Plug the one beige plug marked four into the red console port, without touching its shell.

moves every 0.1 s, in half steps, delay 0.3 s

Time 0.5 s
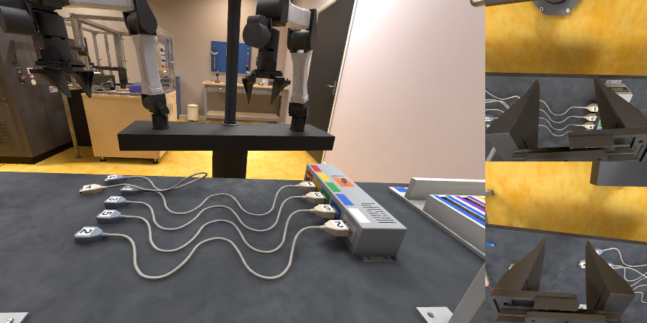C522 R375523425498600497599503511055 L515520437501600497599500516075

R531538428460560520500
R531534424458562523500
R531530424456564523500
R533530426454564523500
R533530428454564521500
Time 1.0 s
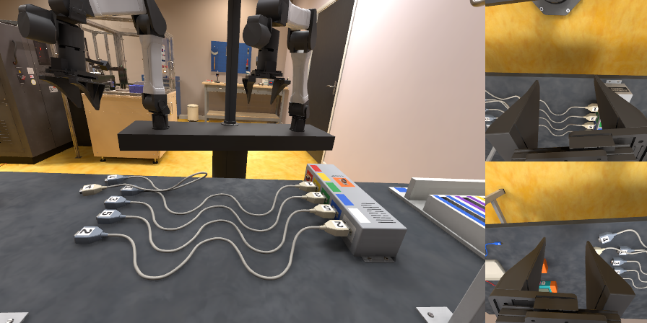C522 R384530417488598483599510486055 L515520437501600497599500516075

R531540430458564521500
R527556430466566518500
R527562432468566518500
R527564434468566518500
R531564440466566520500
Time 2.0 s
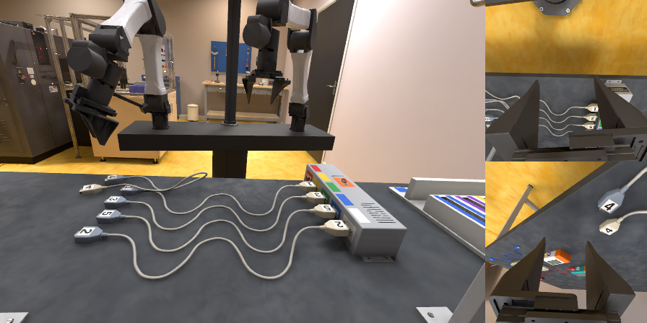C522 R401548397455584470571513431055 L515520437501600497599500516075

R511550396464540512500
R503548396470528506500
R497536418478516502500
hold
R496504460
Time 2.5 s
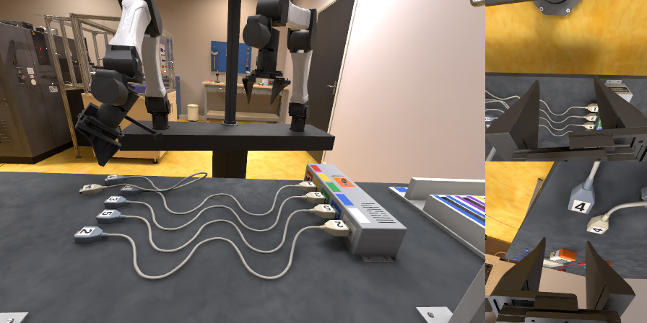C522 R407559386441575472550507414055 L515520437501600497599500516075

R498496468
hold
R498502466490504504500
R499512454488506506500
R499526444486506508500
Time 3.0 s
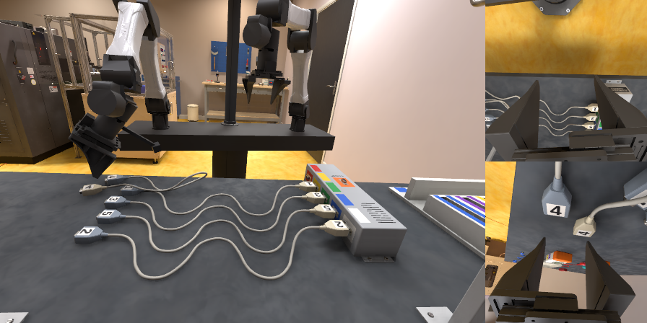C522 R407562380440574470547503412055 L515520437501600497599500516075

R499540438482508508500
R497550452484506506500
R498556474490504506500
R498548488494502504500
hold
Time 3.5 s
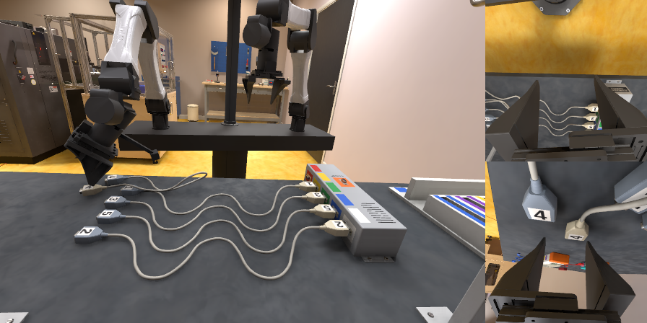C522 R406567376438572470545502411055 L515520437501600497599500516075

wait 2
R506516498496500498500
R514512494494500494500
hold
R514512494494500494460
R514512494494500494460
R514512496496500494460
R514514500498500494470
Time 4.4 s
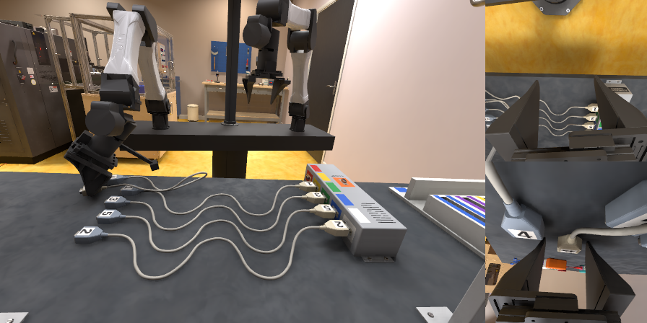C522 R406572374437571469545500411055 L515520437501600497599500516075

hold
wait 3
R506466492496498500500 L522492488496490502500
R504426480492498504500 L546486475492482504500
R522428466496494504500 L574484459492470504500
R547440447500490504500 L595484449492462504500
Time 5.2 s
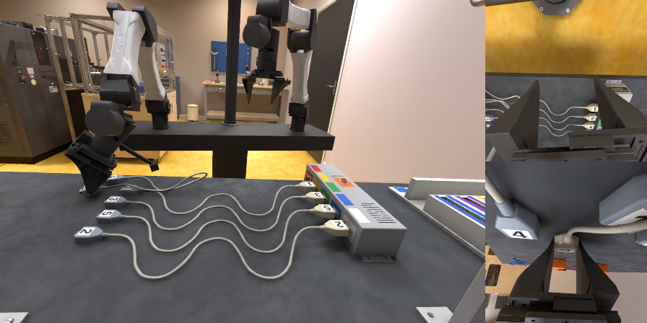C522 R407571373438571467545498411030 L515520437501600497599500516075

R579456423502482502500 L603486447494458502500
R601478419506474500500 L603490449494458502500
R607506429512472502500 L601494457496460502500
R605522443518472502500 L604494461496460502500
R601522445518472504500 L606494467496462502500
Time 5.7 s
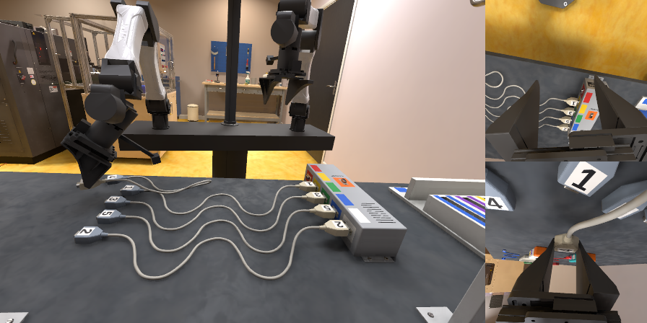C522 R413562364440570461549494413030 L529520428501600496593500536075

R603512439514468504500 L606496473496462502500
R605506437508462502500 L606496481496462502500
R605502443504452500500 L606496487496462502500
R600488461502444500500 L606496493496462502500
R592472473498440500500 L608496497496462502500
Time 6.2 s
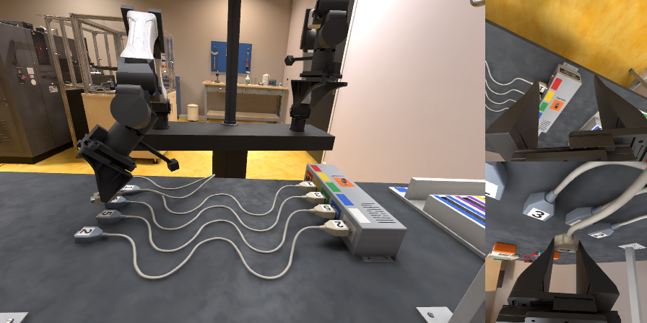C522 R432561348446570454562496421030 L550520421503600497580500560075

R590466473494436498500 L608492505494462502500
R590472477494434498500 L608492509494460502500
R588500489500432500500 L606500511498462502500
R590520491504432502500 L604508513500464504500
R598512481500432500500 L596510517502466504500
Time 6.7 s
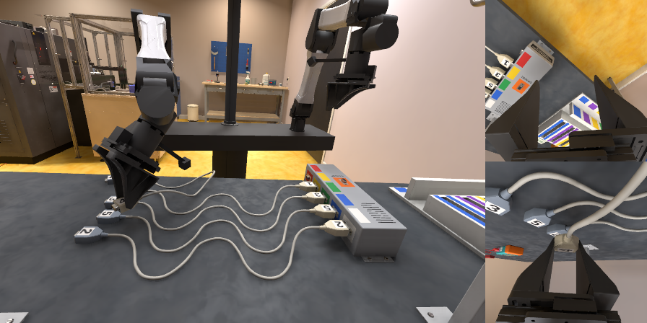C522 R446560343460570441581498442030 L571520420504600498561499579075

R604502471496430500500 L582510519504468506500
R602502471496430500500 L554510513504478506500
R600504473496430500500
R600508475496430500500 L508506498
R600504479496430500500
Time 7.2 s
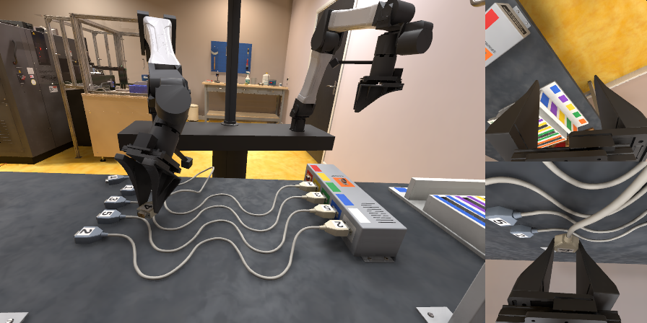C522 R459561341480571432596500472030 L591520424504600500540498592075

R600492491496430498500
R602476503494428498500
R604464519490428496500
R606454529488428496500
R606454539488430496500
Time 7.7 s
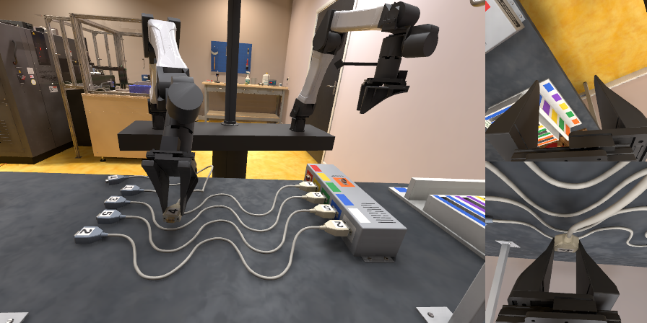C522 R472562340504571430600501506030 L593521425504600501536498593075

R601456551490430496500
R593458559492430498500
R589458565494430498500
R591450561492430496500
R595448557490432496500
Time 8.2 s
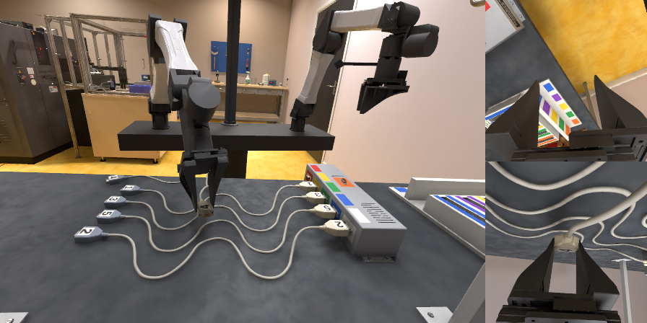C522 R487561346528571436591502541030 L593521425504600501536498593075

R591478561496432498500
R583508567502432502500
R583488571498432500500
R583460575494432498500
R583460595494432496500
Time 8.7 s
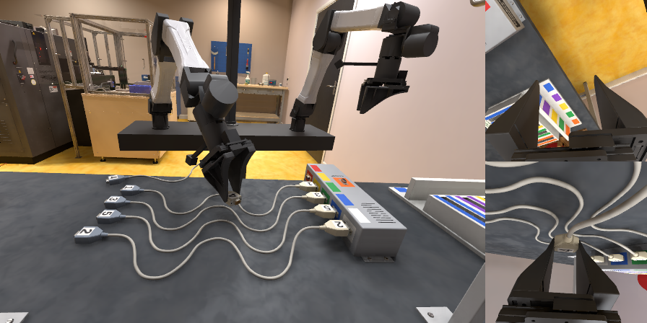C522 R501560355548571448572503570030 L593521425504600501536498593075

R581468617498430498500
R580472633498430498500
R576482643500430500500
R576508639502432502500
R578530627506434504500
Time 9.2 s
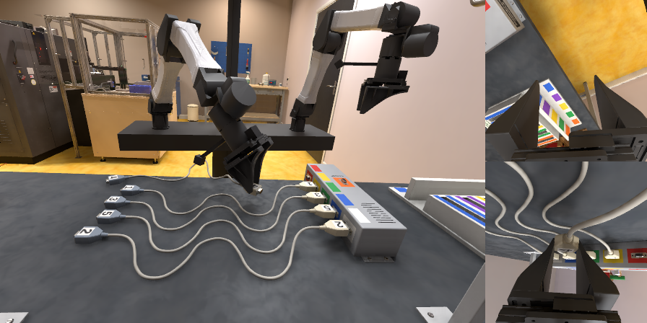C522 R514560369562571467543504590030 L593521425504600501536498593075

R581534605506442502500
R583534583506450504500
R577532557504460502500
R563524541504470502500
R538518532504478502500
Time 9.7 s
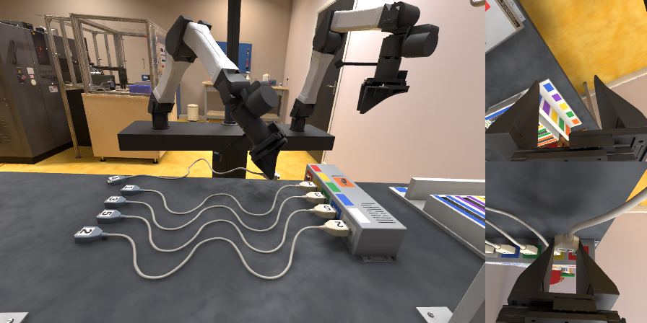C522 R528562390569572491509504599030 L593521425504600501536498593075

hold
R510514516
hold
R508516514
R514516512504492500500
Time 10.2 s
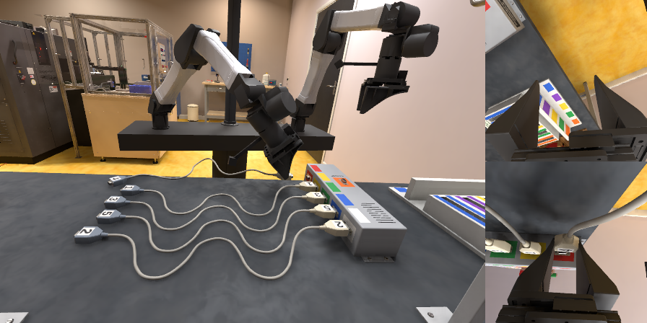C522 R537563395570572500497504600030 L593521425504600501536498593075

R522518510504492498500
R530516510504492496500
R536516512504490496500
R538514514504490496500
R540512516506488494500
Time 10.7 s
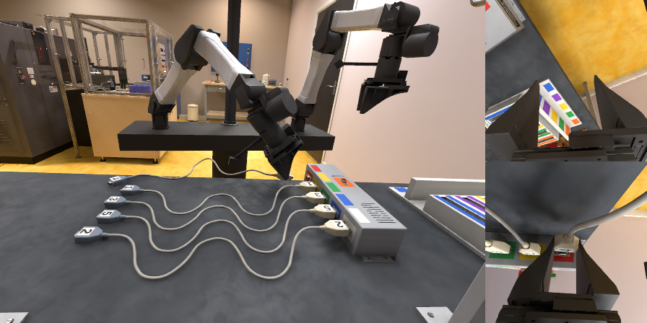C522 R538564395570572500496503600030 L593521425504600501536498593075

R536512516
R532514516506490496500
R526516516506490498500
R524518518
hold
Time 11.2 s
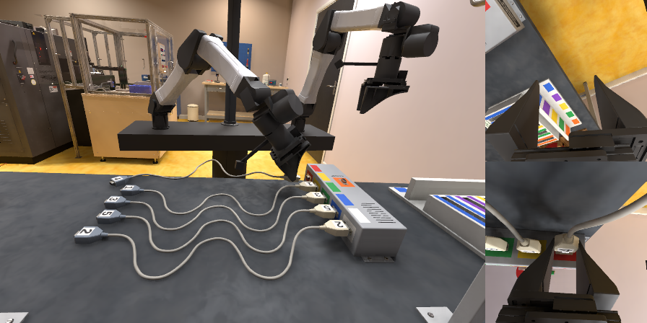C522 R543564394572569502494504600030 L593521425504600501536498593075

R516516518506492500500
hold
hold
hold
R516508508500498498500
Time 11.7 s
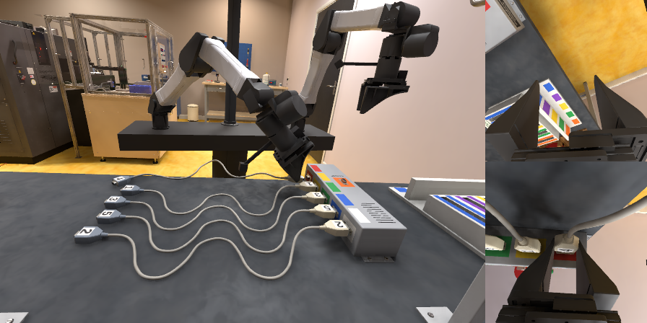C522 R545564394573569503492504600030 L593521425504600501536498593075

R520500500494502498500
R524494500492504496500
R528492502490504496500
R530488500488506496500
R528488500488506496500
R524486496488508496500
R520486490
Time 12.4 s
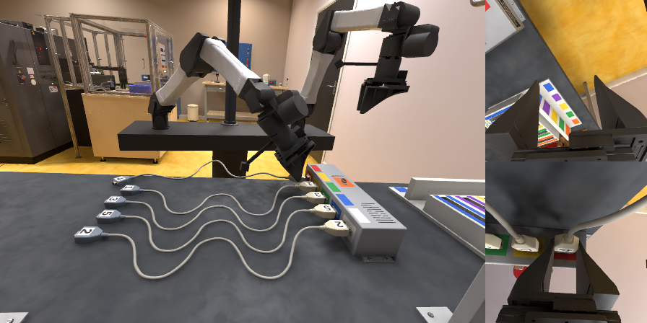C522 R546564394573569502492505600030 L593521425504600501536498593075

R514484480488506494500
R510482474488504494500
R510482474
hold
hold
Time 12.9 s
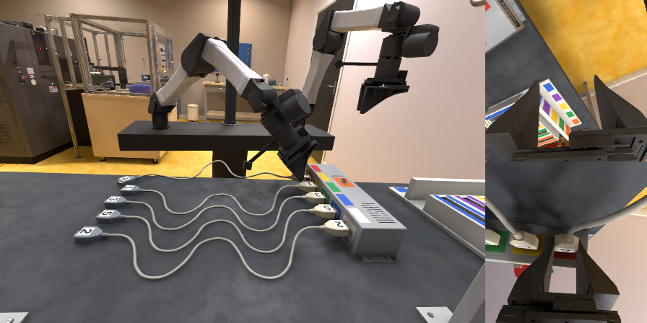C522 R548563394572569498494509599030 L593521425504600501536498593075

R532484502496492488500
R554484525500480484500
R586472539498474474500
R619452553492468464500
R649424566485462448500
R677394582479458432500
R691376594477454424500
R703362606475452418500
R709352615473448414500
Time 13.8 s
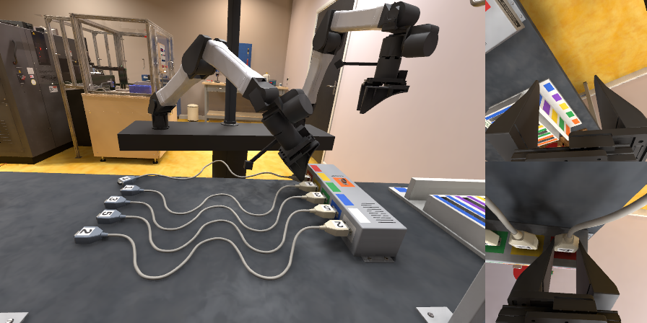C522 R549563395572569500493508599030 L593521425504600501536498593075

R715344621473446410500
R710342623475444412500
R703346620475446414500
R677368600479454426500
R649392578481462438500
R617414557485472452500
R584434537488482466500
R550456519492490480500
R516474504494498494500
R488490494498506506500
R464502484500510514500
R460504484500512516500
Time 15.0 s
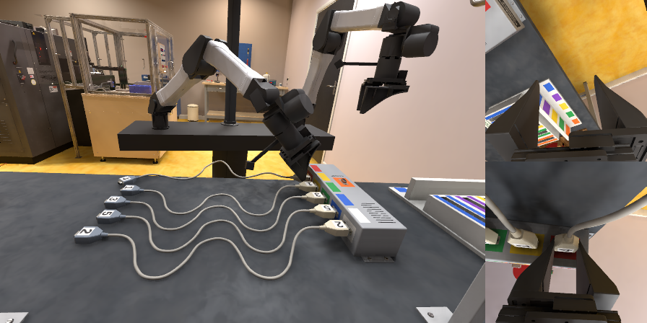C522 R550563395572569499493508599030 L593521425504600501536498593075

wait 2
R488494498498504506517
R504486502498500500500
R512484502498498496500
R512476500
R510438496496496490500
R506396494496496488500
R482374502498494490500
R456358509500494492500
R426344507
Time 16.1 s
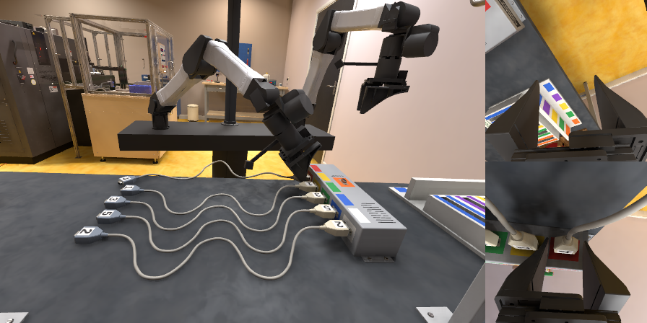C522 R549564394571570499494508599047 L593521425504600501536498593075

R398358505
R386390505
R392424509
R422456515
R450478521
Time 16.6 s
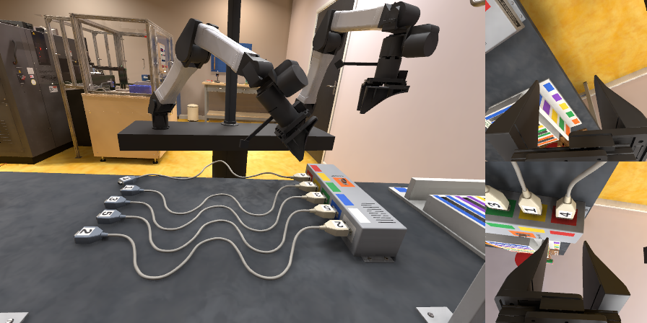C522 R542545394574567498494510599047 L593521425504600501536498593075

hold
hold
hold
R488486514
hold
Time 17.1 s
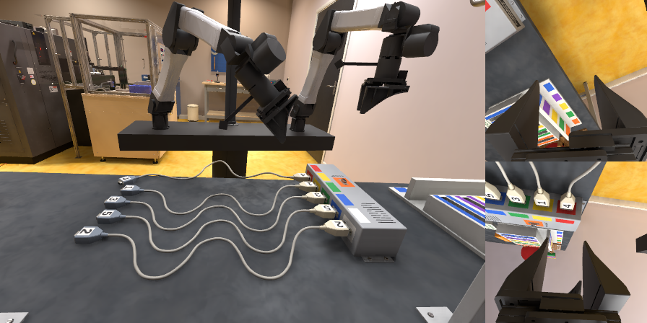C522 R530536393574568498494509599047 L593521425504600501536498593075

hold
hold
hold
hold
hold
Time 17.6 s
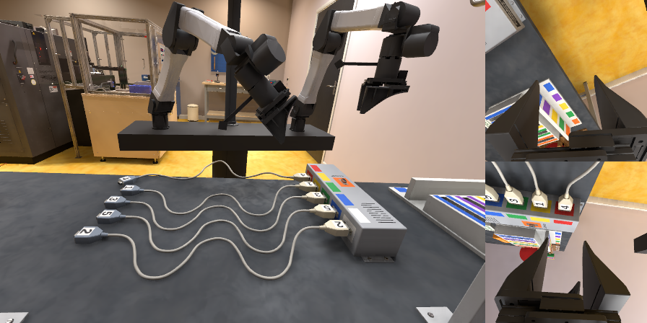C522 R529536394573568499494509599047 L593521425504600501536498593075

hold
hold
hold
hold
hold
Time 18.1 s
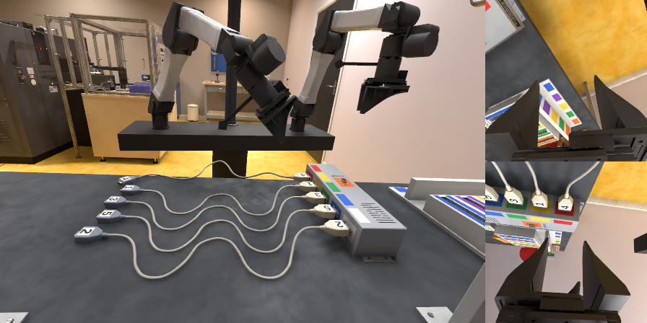C522 R529536394573568499494509599047 L593521425504600501536498593075

done
